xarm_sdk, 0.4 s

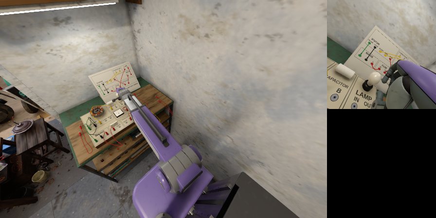R 807 -79 998, 35 -4 -94, 93 -15 35, 7, tips 18 29 104, 18 66 105, 7 37 86, -8 31 79, -18 32 71. Base. Head -42 50. Camera 14 119 1673, 48 -43 -76, -67 -74 0
arm.set_servo_cartesian([807.1, -78.6, 997.9, 159.7, -0.9, 81.1])
arm.set_gripper_position(63)
arm.move_thumb(17.9, 29.4, 104.1)
arm.move_index(17.7, 66.1, 105.3)
arm.move_middle(6.6, 36.6, 86.5)
arm.move_ring(-8.2, 31.3, 78.5)
arm.move_little(-18.3, 32.2, 70.6)
base.move(0.0, 0.0, 0.0)
head.move(-42.0, 49.6)

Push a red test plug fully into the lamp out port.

arm.set_servo_cartesian([813.9, -117.3, 976.0, 160.4, 10.9, 99.4])
arm.set_gripper_position(58)
arm.move_index(17.4, 65.9, 105.3)
arm.move_middle(6.6, 36.7, 86.7)
arm.move_ring(-8.2, 31.2, 78.4)
arm.move_little(-17.8, 32.5, 70.4)
